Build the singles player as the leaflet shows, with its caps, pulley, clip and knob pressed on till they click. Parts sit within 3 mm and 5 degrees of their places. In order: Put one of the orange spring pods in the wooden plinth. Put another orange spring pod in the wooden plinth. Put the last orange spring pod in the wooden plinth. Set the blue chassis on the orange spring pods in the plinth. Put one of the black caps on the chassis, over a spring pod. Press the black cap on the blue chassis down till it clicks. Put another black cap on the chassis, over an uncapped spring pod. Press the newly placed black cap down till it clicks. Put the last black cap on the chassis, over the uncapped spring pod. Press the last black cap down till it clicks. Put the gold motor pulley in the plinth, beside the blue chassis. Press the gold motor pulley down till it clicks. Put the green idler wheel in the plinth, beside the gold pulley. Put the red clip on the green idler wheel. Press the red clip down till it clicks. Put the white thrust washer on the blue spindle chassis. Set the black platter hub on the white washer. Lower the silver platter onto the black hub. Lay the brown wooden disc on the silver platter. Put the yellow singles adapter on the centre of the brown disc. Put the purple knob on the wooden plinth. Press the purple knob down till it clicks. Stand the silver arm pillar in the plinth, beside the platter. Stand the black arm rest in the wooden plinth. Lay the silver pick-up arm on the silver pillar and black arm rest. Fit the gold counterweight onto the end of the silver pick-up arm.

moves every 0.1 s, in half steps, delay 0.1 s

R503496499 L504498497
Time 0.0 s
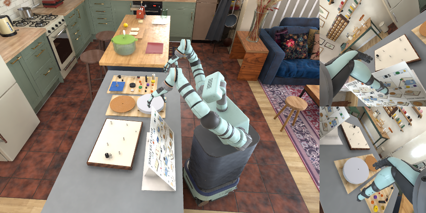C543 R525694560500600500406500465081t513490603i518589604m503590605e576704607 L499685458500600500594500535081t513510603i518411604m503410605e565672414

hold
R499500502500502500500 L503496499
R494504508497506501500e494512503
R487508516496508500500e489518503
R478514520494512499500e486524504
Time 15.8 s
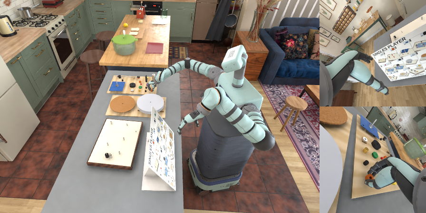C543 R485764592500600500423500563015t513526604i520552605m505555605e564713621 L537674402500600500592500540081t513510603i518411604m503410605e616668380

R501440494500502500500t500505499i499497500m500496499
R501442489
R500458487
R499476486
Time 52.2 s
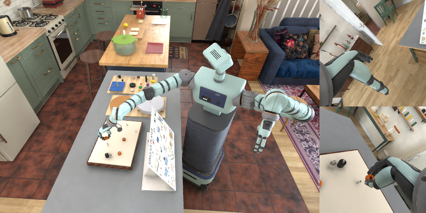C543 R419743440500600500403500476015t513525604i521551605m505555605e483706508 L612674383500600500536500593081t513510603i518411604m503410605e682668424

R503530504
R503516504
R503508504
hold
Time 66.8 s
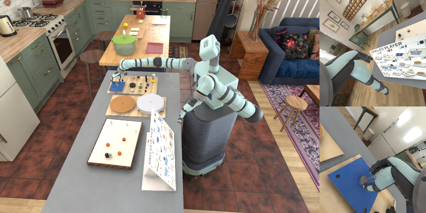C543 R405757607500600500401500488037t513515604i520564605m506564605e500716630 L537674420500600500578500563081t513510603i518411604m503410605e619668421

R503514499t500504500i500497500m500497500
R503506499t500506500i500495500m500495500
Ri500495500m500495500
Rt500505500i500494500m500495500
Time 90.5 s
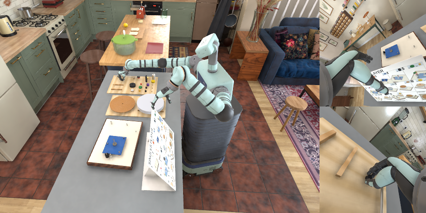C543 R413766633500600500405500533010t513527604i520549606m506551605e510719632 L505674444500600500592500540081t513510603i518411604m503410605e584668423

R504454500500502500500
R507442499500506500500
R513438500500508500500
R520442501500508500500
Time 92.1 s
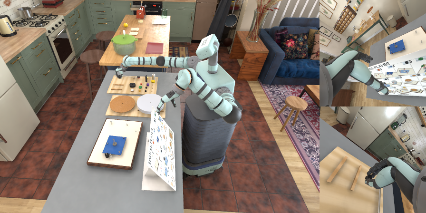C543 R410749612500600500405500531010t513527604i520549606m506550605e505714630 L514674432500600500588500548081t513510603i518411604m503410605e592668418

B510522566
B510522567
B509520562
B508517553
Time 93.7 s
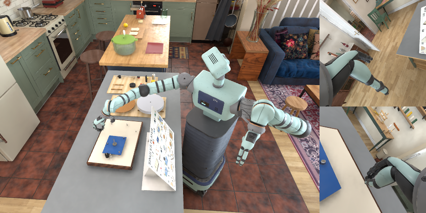C543 R405749457500600500404500472011t513526605i520549606m506550605e474714527 L593675366500600500546500589081t513510603i518411604m503410605e665668400

B510509539
B506505523
hold
hold
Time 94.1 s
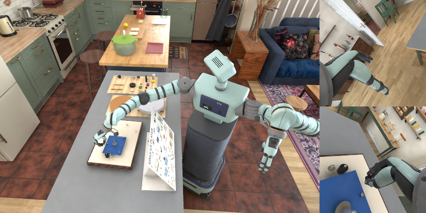C543 R413749432500600501407500462011t513526605i520549606m506550605e474714505 L609675360499600501536500593081t513510603i518411604m503410605e679668402

hold
hold
hold
hold
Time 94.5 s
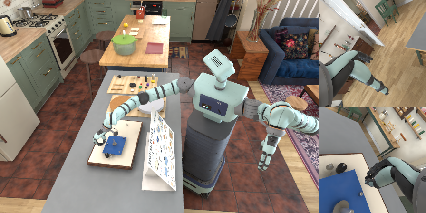C543 R412749433500600500407500462011t513526605i520549606m506550605e474714505 L608674362500600500536500593081t513510603i518411604m503410605e679668402

hold
hold
R507496508500504500500
R513494514500508500500
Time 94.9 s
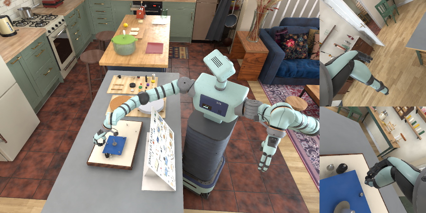C543 R412749433500600500407500463011t513526605i520549606m506550605e474714505 L608674361500600500537500593081t513510603i518411604m503410605e679668402

R521494520500512500500
R526496528500516500500t500505498m500499500
R524498527500514500500
R520498522500512500500
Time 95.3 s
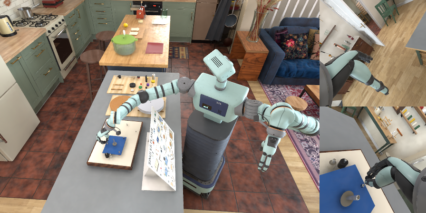C543 R417749438499600500404499472010t513527605i520549606m506550605e473715510 L608674361500600500537500593081t513510603i518411604m503410605e679668402

R513504514
R504508505
R502506501
hold
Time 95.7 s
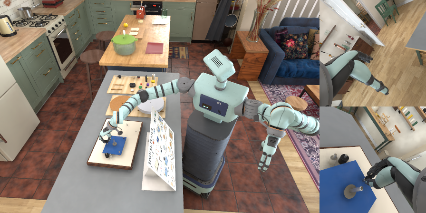C543 R419750440499600500403499476010t513527604i520549606m506551605e473717514 L608674361500600500537500593081t513510603i518411604m503410605e679668402

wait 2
Rt501503499
hold
R502498501
hold
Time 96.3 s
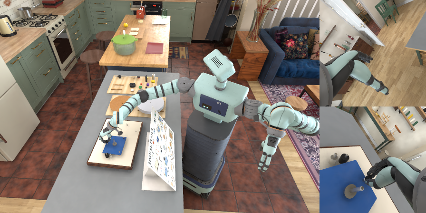C543 R419751440500600500403500476011t513527604i520549606m506551605e473717514 L608674361500600500537500593081t513510603i518411604m503410605e679668402

hold
R502496501
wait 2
R504500502
R504504502502502501500
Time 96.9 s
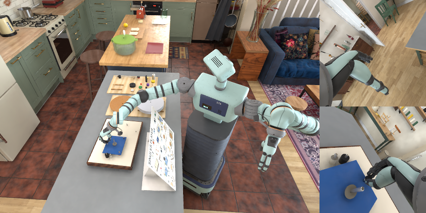C543 R419751440500600500403500476011t513527604i520549606m506551605e473717513 L608674361500600500537500593081t513510603i518411604m503410605e679668402

R504506502
R504506502500500500500
R504506502
R501506503
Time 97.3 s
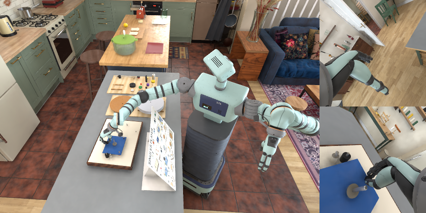C543 R419753440499600501403500477011t513527604i520549606m506551605e473718513 L608674361500600500537500593081t513510603i518411604m503410605e679668402

R501504503
R502502501
hold
hold
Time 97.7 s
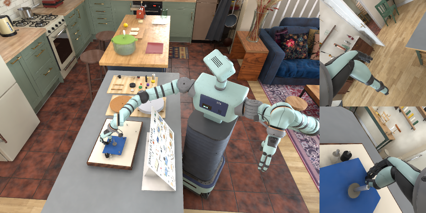C543 R419754440499600501403500476011t513527604i520549606m506550605e473718513 L608674361500600500537500593081t513510603i518411604m503410605e679668402

R501480503
R501468503
R506476501
R509490500502500501500
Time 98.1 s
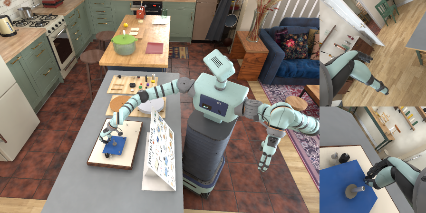C543 R419751440499600501403500476011t513527604i520549606m506550605e473717513 L608674361500600500537500593081t513510603i518411604m503410605e679668402

hold
hold
hold
hold
R498498504503500499500
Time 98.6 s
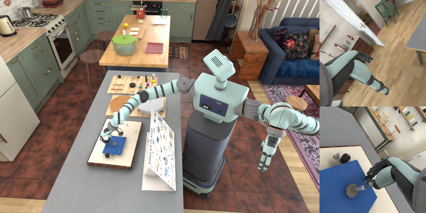C543 R420751440499600502403499476011t513527604i520549606m506550605e473717513 L608674361500600500537500593081t513510603i518411604m503410605e679668402

R496502503
R499504502
R501506503
R504504502
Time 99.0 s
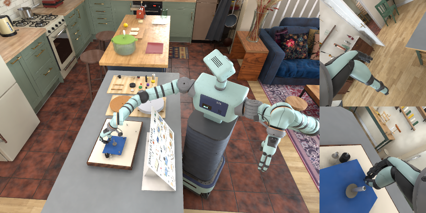C543 R419752440499600503403500476011t513527604i520549606m506550605e473717512 L608674361500600500537500593081t513510603i518411604m503410605e679668402

R504504502
R501506503
R501508503
hold
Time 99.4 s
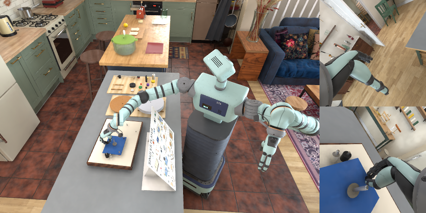C543 R419754440499600503403500476011t513527604i520549606m506550605e473718512 L608674361500600500537500593081t513510603i518411604m503410605e679668402

R502500501
hold
hold
Rt500503500m499498499
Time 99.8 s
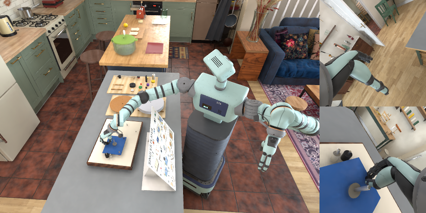C543 R419755440499600503403500476011t513527604i520549606m506550605e473718512 L608674361500600500537500593081t513510603i518411604m503410605e679668402

Rt500501500i500499500m500499500
Rt500500499i500501500m500501500
Rt500499500
Rt500498500i500502500m500502500
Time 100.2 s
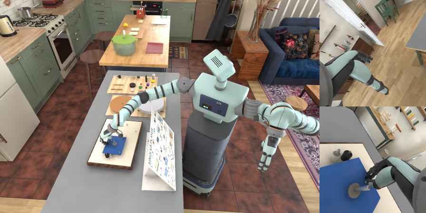C543 R419755440499600503403500476012t513526604i520550606m505551605e473718512 L608674361500600500537500593081t513510603i518411604m503410605e679668402

Rt500497500i500503500m500503500
Rt500497500i500504500m500504500
Ri500506500m500504500
Rt500499500
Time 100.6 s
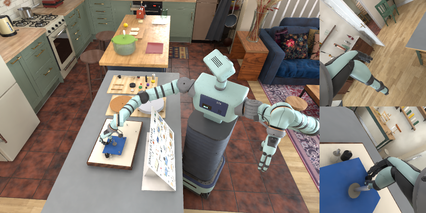C543 R419755440499600503403500476019t513523604i520553606m506554605e473718512 L608674361500600500537500593081t513510603i518411604m503410605e679668402

Ri500502499
hold
hold
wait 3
R503488504
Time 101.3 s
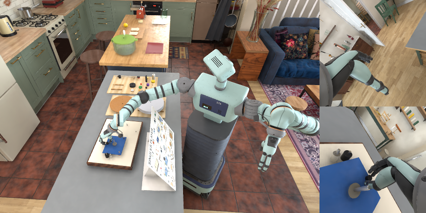C543 R419755440499600503403500476021t513522604i520556605m506556605e473718512 L608674361500600500537500593081t513510603i518411604m503410605e679668402

R503474504m500499500
R502472501t500504500i500496500m500495500
R502484501m500495500
Rm500495500
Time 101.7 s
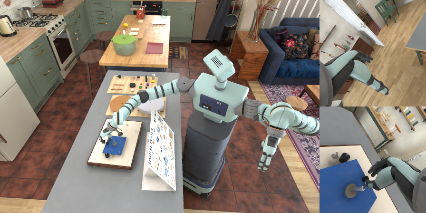C543 R419751440499600503403500476017t513524604i520554605m506554605e473717512 L608674362500600500537500593081t513510603i518411604m503410605e679668402

R502498501t500503501i500496501m500495500
R502500501t500503501m500495500
R504502502t500504500i500495500m500494500
R504502502t500506500i500493500m500494500
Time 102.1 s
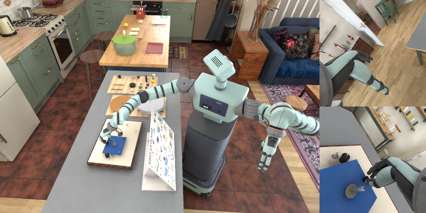C543 R419751440499600503403500476009t513528605i520550606m506547606e473717512 L608674361500600500537500593081t513510603i518411604m503410605e679668402

R501504503t500506500i500493500m500495500
R501508503t500506499i500494499
R504512502t500503499i499496499m500498499
R504516502t500506498i499495499m500497499
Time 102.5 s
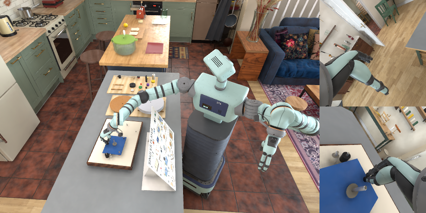C543 R419752440499600503403500476000t513533605i521543606m505541605e473718512 L608674362500600500537500593081t513510603i518411604m503410605e679668402

R502520501t500508497m500497499
R499520502
Ri499497499
Rt501508497m499498500
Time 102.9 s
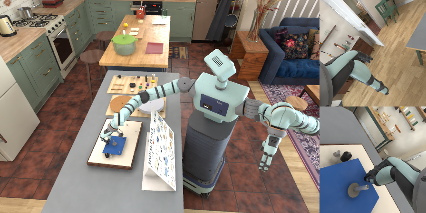C543 R419753440499600502403499476000t513534604i520541605m505539603e473718512 L609674362499600500537500593081t513510603i518411604m503410605e679668402

Rt501510497i498496499
hold
R500522504t501512496i498495498m500498499
R500526504
R498528504
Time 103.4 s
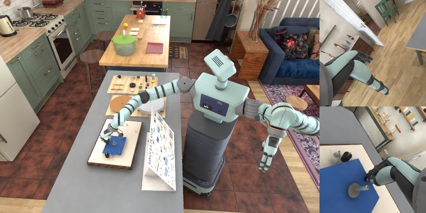C543 R420753440499600502403499476000t512534604i520541605m505538603e473718512 L609675361499600500537500593081t513510603i518411604m503410605e679668402

hold
hold
R498514504
R498500504
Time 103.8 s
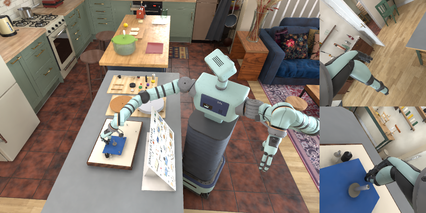C543 R420753440499600502403499476000t512535604i520542606m505538603e474718512 L609675362499600500536500593081t513510603i518411604m503410605e678668402

R500474504500502500500
R505450507500506500500t501510497
R532440517497510501500t500504498i500500499m500502500
R557452526497512501500t500493500i501510501m501512501e493484530
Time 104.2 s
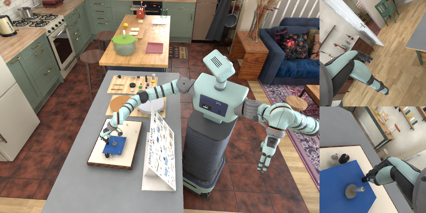C543 R419749440500600503402500479000t513536604i520541605m505539604e473716512 L608675361500600500537500593081t513510603i518411604m503410605e679668402

R552492526498514499500t500486500i501515500m501516501
R536530517498512499500t500486501i500514500m500515501
R519538508498508499500
R505528503499506497500
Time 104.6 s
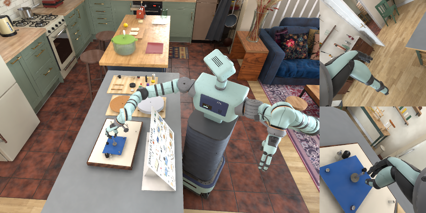C543 R429745444499600501401499487012t513527604i521552605m506552605e472716519 L609674362499600500537500593081t513510603i518411604m503410605e679668402

R502514501t500498500
R504502502i500501500
hold
hold
